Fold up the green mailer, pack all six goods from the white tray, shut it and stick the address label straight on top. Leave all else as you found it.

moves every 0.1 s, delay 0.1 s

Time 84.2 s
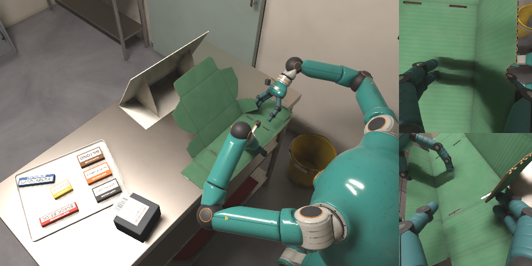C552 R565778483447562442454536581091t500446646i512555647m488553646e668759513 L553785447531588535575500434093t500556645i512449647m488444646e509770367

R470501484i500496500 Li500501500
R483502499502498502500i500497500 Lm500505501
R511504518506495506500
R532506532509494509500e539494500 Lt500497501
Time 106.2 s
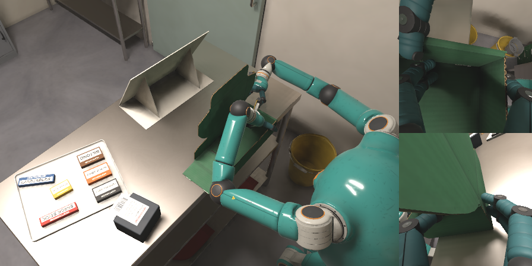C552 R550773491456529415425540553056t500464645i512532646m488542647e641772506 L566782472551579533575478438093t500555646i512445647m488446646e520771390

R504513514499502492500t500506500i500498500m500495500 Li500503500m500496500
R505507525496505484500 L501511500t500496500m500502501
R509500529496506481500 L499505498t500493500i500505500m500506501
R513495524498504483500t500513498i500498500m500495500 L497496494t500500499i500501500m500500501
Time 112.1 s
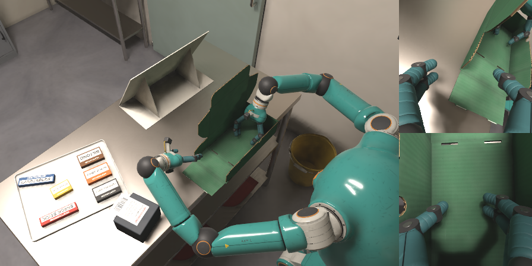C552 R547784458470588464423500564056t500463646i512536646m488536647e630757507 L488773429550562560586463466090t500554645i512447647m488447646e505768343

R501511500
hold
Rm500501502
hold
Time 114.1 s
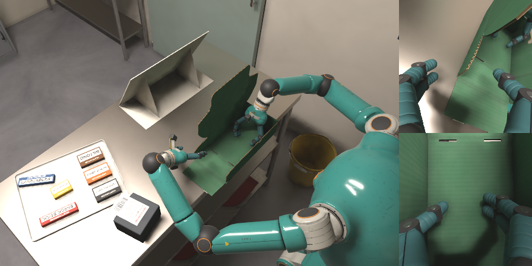C552 R546784458467588466423496564055t500463646i512536646m488535646e631758507 L497776437552562559585463463090t500554645i512447647m488447646e506772348

Rm500508503 L531502499
L527501487
L526500483
L526500485m500501501
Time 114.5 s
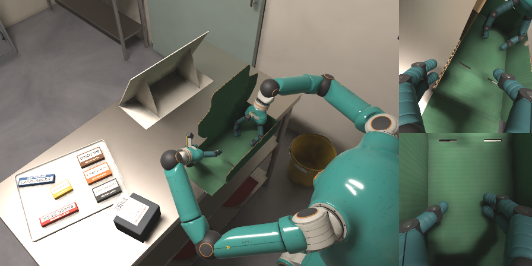C552 R546784458467588466423496564055t500463646i512536646m488535646e631758507 L510777435552562559586464463091t500554645i512447647m488446646e508777340

Rm500509503 L529500492
L530500500
L529501509i500502500
L522502513501502500500i500504500
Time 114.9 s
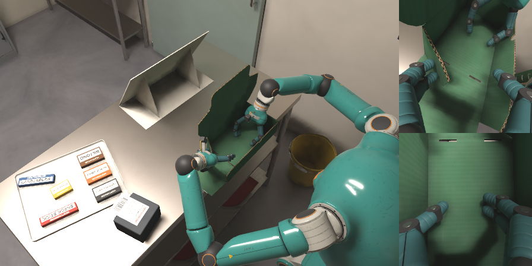C552 R547784458467588466423496564055t500463646i512536646m488535646e631758507 L523777432552562559586464463092t500554645i512443646m488447647e510779337

Rm500510503 L499504500506506506500i500505500
L475506481511509513500i500505500
L462507464511506515500
L460506455509500513500i500501500
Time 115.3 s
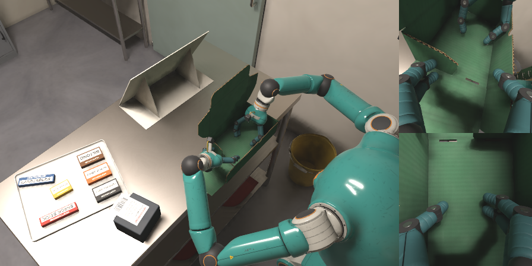C552 R547784458467588466423496564055t500463646i512536646m488535646e631758507 L520778429549562561585479453089t500554645i512448646m488447647e512781330

L461505452508497512500i500499500
Rm500511503 L466505453507496511500
L488505462504494507500
L512505472501493502500
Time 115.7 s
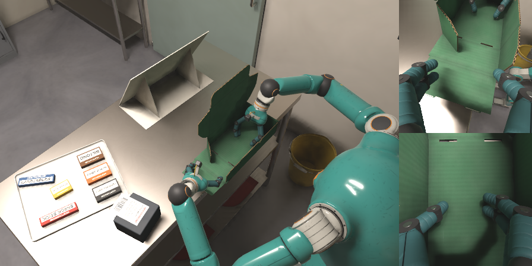C552 R547784458467588466423496564055t500463646i512536646m488535646e631758507 L505780408535561571590499456090t500554645i512448646m488447647e520781310

L524504477499492500500
Rm500511503 L526504482499492500500e524510475
L530503508
Rt500499499m500511503 L530503535500499499500
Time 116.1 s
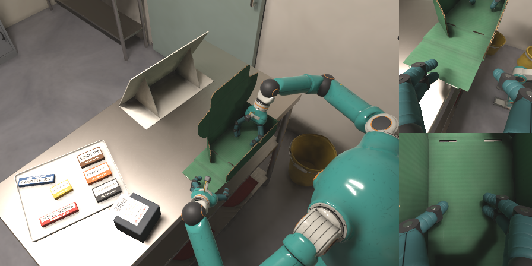C552 R547784458467588466423496564055t500463646i512536646m488536646e631758507 L515782400526562574594501466090t500554645i512448646m488447647e528785301

Rm500511503 L512502540
L490501533
Rt500499500m500512503 L479501530
L480501530
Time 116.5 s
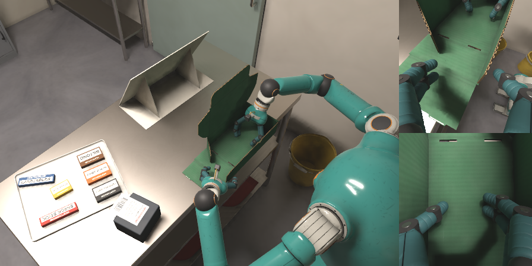C552 R547784458467588466423496564055t500463645i512536646m488535647e631757507 L518782415527562574594500466090t500554645i512448646m488447647e520784312

L486501532
L494501534t500499501
L503501533
Rt500499501m500513503 L510501530500500500500t500497501
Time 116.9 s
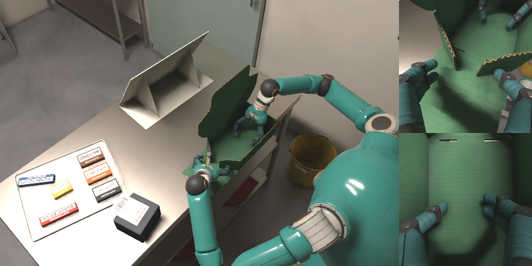C552 R547784458467588466423496564056t500463645i512536646m488535647e631757507 L514782429527562574594500466091t500556645i512448646m488447647e515783324

L512501520499505501500
Rm500513502 L508500508497511502500
L501500495495517503500
L496500488494520503500
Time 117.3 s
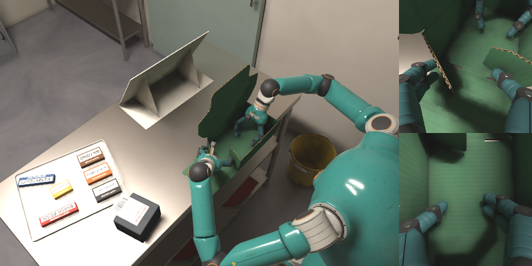C552 R547784458467588466423496564057t500462646i512536646m488536647e631757507 L518782435534565568589501455088t500552646i512447646m488447647e511781332

Rm500513502 L499500492495519503500t500501500
Rt500501500 L506500502496515502500i500500501
L515500515497509501500t500502500
L521501524t500502499
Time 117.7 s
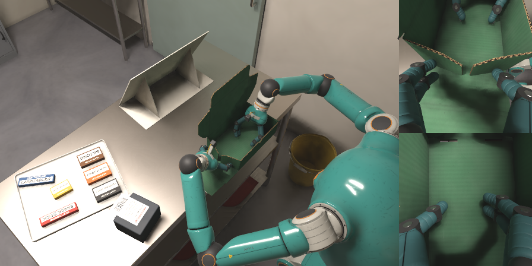C552 R547784458467588466423496564056t500462646i512536646m488536646e631757507 L520782432547570554575500434089t500553646i512446646m488447647e509777339

L524501528
L524501529i500501500
L523501529
Rt500500499 L518501523
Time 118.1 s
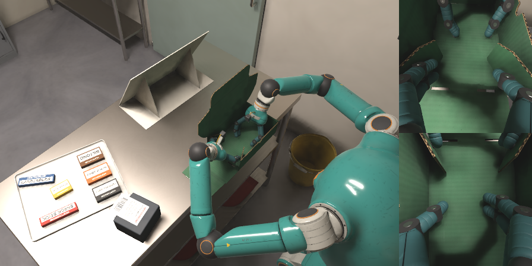C552 R547784458467588466423496564056t500463646i512536646m488536646e631757507 L530782443547571552574500433089t500554645i512448647m488447647e509778350

L496500498
L473499472
L461499458i500499500
L462499456501499500500i500498499e501498460
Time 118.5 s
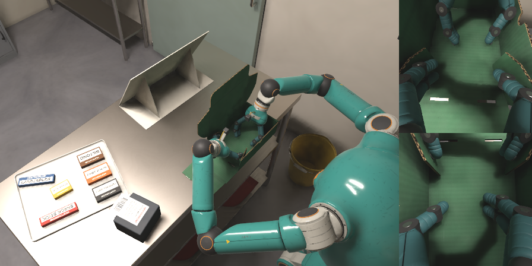C552 R547784458467588466423496564055t500464645i512536646m488536646e631758507 L526781439547571553575500433089t500554645i512448647m488447647e509777342

L473499458506494503500
Rt500499500 L483498459512489506500i500499500
L490498459515487508500
L493498460515486509500t500499500
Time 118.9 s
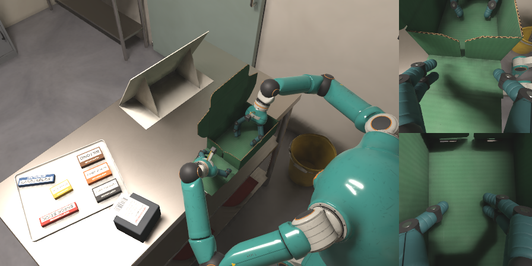C552 R547784458467588466423496564055t500463645i512536646m488536646e631758507 L516780421536566566581513443091t500555645i512446646m488447647e516780317

L494498460516485509500e544525446
L494498459516485508500e553532455
L493499459516485508500
Rt500499501 L493499462515487508500
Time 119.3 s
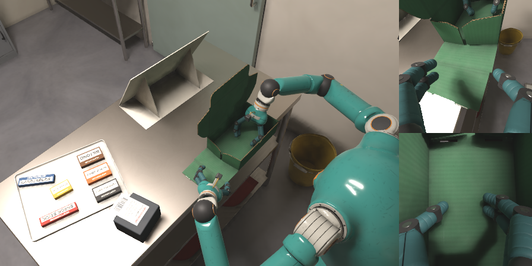C552 R547784458467588466423496564055t500463645i512536646m488536646e631758507 L513778403511550586588535468090t500554645i512447647m488447647e538793296

L495500477509492505500
Rt500499501
Rt500499500
hold
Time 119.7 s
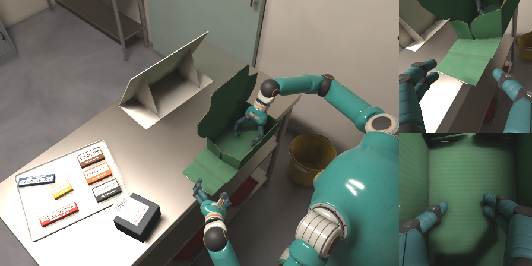C552 R547784458467588465423496564057t500462646i512536646m488536646e631758507 L512778395499540591588544481090t500554645i512447647m488447647e548797293

Rt500501499
hold
L498502501
L498502502
Rt500499500
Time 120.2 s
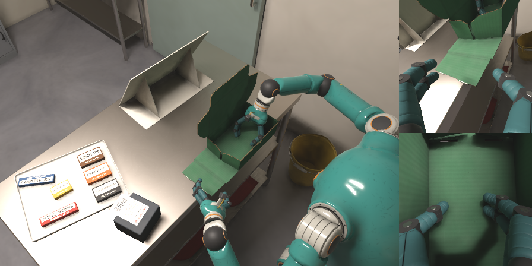C552 R547784458467588466423496564055t500464645i512536646m488536646e631758507 L512778395500541591588543481090t500554645i512447647m488447647e547797293

hold
hold
L497511498502497507500
L495520496505495514500
Rm500513503 L493522499506495516500
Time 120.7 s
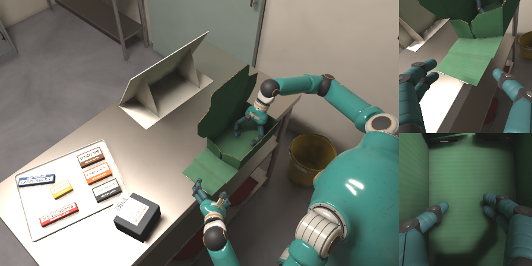C552 R547784458467588466423496564056t500463645i512536646m488536646e631758507 L511781395495538592585550484090t500554645i512447647m488447647e555802293

L489517506505496513500
L483506516503497505500
L479494523503498496500
Rt500499501 L483484519504498488500
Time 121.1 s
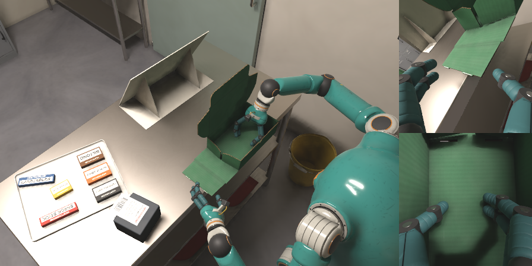C552 R547784458467588466423496564055t500463645i512536646m488536646e631758507 L505785399485530594578562493090t500554645i512447647m488447647e555806298

L489479511505498483500
L493480509503501481500
L494485512502503481500t500500501e474493513
Rt500500499 L493488514501504481500e475494516
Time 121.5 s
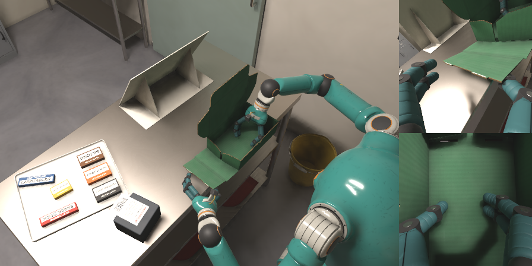C552 R547784458467588466423496564057t500462646i512536646m488536647e631758507 L501777404492528596591541495090t500554645i512447647m488447647e544804303

L494490516501505481500t500495501i500503500m500503500e476492516
L495490517501505482500t500494500i500504500m500504500
L497489518500504483500i500504500
L504482525493501492500i500504500m500504500
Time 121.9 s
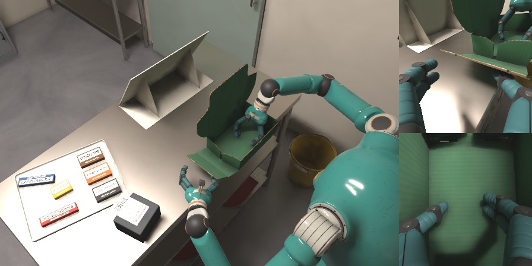C552 R547784458467588466423496564056t500463645i512536646m488536647e631758507 L500772411507527596598515489084t500551646i512449647m488450647e534800310

L512477533486499500500t500494500i500508500m500508500
L516480533483496503500t500492500i500511500m500511500
L517487530483493502500t500491500i500510500m500504500
L517492527485490501500i500505500m500505500e470464525
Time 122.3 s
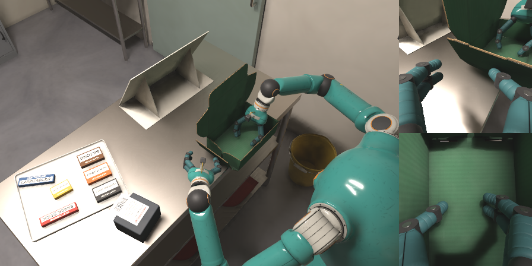C552 R547784458467588466423496564056t500463645i512536646m488536647e631758507 L505764423504546589599511490068t500544646i512458647m488458647e517782317

L516496524486488500500t500501500i500504500m500505500
L515498520487487497500t500491498i500512498m500515498
L514500516488486495500t500479496i500521496m500522496
Rt500500501 L514501513489485495500t500469491i500527493m500527493
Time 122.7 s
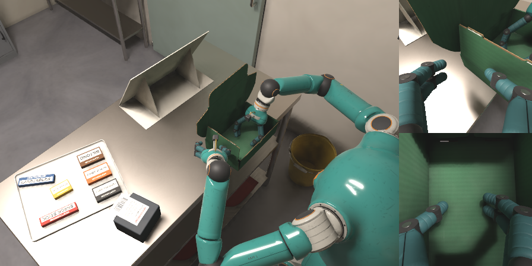C552 R547784458467588466423496564056t500463645i512536646m488536647e631757507 L512762431490563577599509506052t500536645i512467646m488467646e507769330

L513501511490484495500t500502502i500496501m500496501
L512502509490484494500t500514504i500488503
L512503509490485494500t500523506m500484504
Rt500500499 L512505509490485493500t500518503e495479533
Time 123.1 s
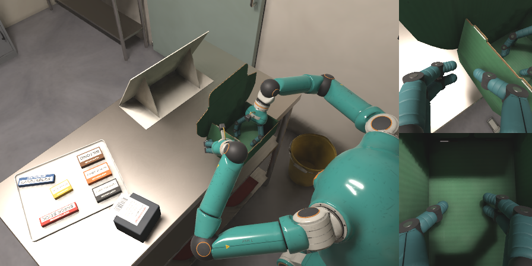C552 R547784458467588466423496564056t500463646i512536646m488536647e631757507 L517763435478575562596505528037t500526644i512471646m488472646e503762346

L511507508491485492500t500517502e496472525
L509509507491485492500t500515501e497470520
Rm500512502 L508509506491485492500t500510501i500501500m500501500e498472519
L506510505490485492500t500505501m500501500e500474519
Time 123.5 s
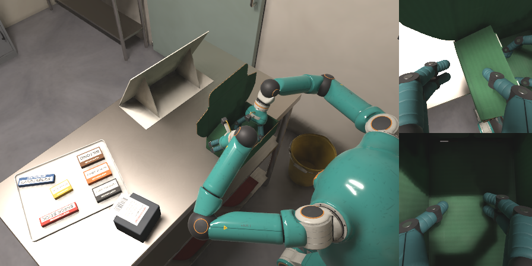C552 R547784458467588466423496564056t500463645i512536646m488536647e631758507 L522765437474585545587501549055t500540646i512467646m488468647e502749356

L505511504489486492500t500501500i500503500m500502500e501476517
L504511504490487492500t500501499i500501500m500501500e502481516
L503511503491489492500t500492498i500506499m500506499e502485512
Rt500500501 L501509503494493494500t500481496i500514497m500515497e502488508
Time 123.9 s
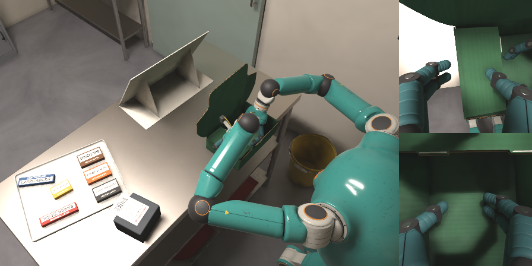C552 R547784458467588466423496564056t500463645i512536646m488536646e631758507 L524769438476593527575500566055t500541646i512469646m488469647e503741363

L500507503496496496500t500469492i500522494m500523494e501494505
L499507502497498497500t500472492i500521494m500521494e500496501
L500507502497498497500t500503503i500492503m500495502e501495503
L502509503497498497500t500514506i500487504m500489503e501499504
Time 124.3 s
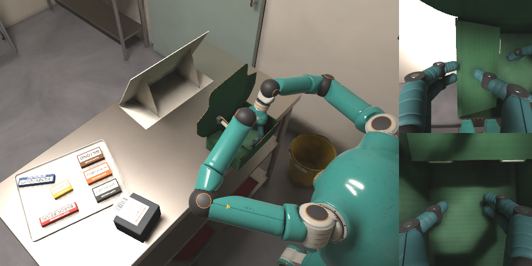C552 R547784458467588466423496564056t500463646i512536646m488537646e631758507 L524771437480596520570500571014t500514639i512484643m488482644e503737364

Rt500500499 L503512504497499496500t500520507i500484504m500487502
L500513503497499496500t500515504i500489502m500492501
L499512502497499497500t500504501i500499500m500500499
L498513501497499497500t500491498i500507499m500507499
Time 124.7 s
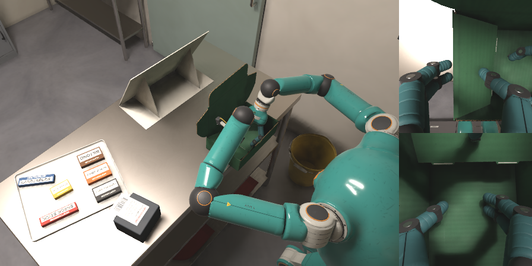C552 R547784458467588466423496564056t500463645i512536646m488537646e631758507 L526774438484598515569500573048t500534647i512468647m488470647e503739365

Rt500499500 L498513501497499497500t500478494i500516497m500515497
L498512500t500484496i500511498m500510498
L498511500t500492498i500505499m500506499
L499511501i500504499m500506499
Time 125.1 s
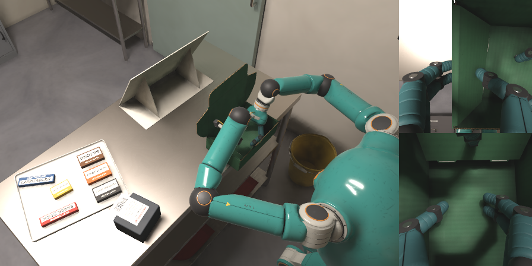C552 R547784458467588466423496564056t500463645i512536646m488536646e631758507 L525779438487598512567500574028t500522644i512476646m488477645e503741365

L499511501500499499500t500496499i500506499m500506499
L499512501t500496500m500507499
L499511501t500497500m500506499
Rt500499501m500511503 L500508501500500500500t500500501i500503500m500504500
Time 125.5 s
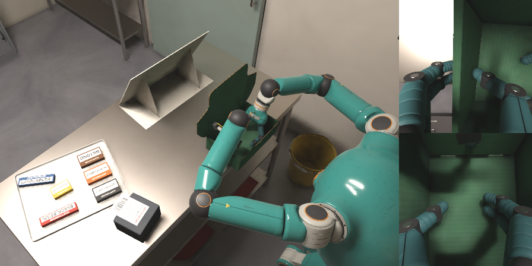C552 R547784458467588466423496564056t500463645i512536646m488537646e631758507 L525782438487598512566500575023t500519643i512478645m488478645e503743365

L500506502t500503501i500501500m500502500
Lt500504501i500500501m500501500
Lt500503501i500499500m500501500
Rt500501499 Lt500502501
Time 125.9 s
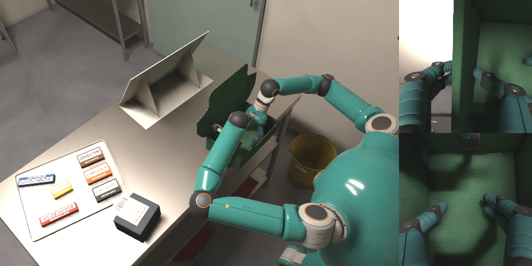C552 R547784458467588466423496564057t500462646i512536646m488536646e631758507 L525783438487598512566500575027t500522644i512478646m488478646e503743365

Lm500501500
Lm500501500
L499502501t500497499i500503499m500505499
L497503500t500488496i500511497m500512496
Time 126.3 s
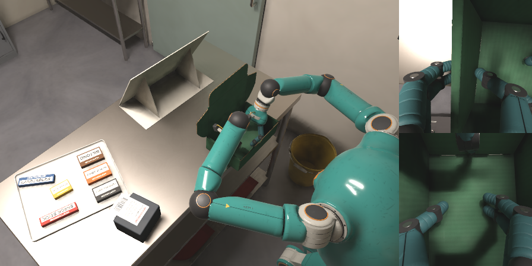C552 R547784458467588466423496564055t500463645i512536646m488536646e631758507 L525783438487598512566500575030t500524645i512477646m488477646e503743365

Rt500499500 L496504499t500482494i500515496m500516495
L496504498t500482494i500514496m500516495
L496504499t500483494i500513497m500515496
Lt500482493i500513496m500515495
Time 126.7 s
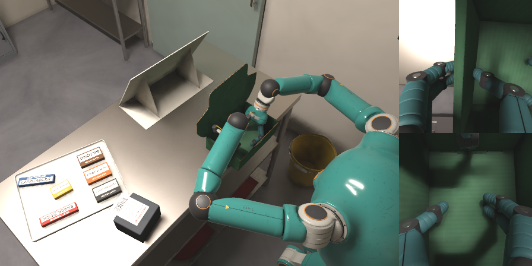C552 R547784458467588466423496564056t500463645i512536646m488536647e631758507 L524784437487598512567499575020t500520644i512482645m488482645e503744363

Lt500481492
L497504500t500480492m500515495
Rm500511502 Lt500479491i500514495
Lt500478491m500516494
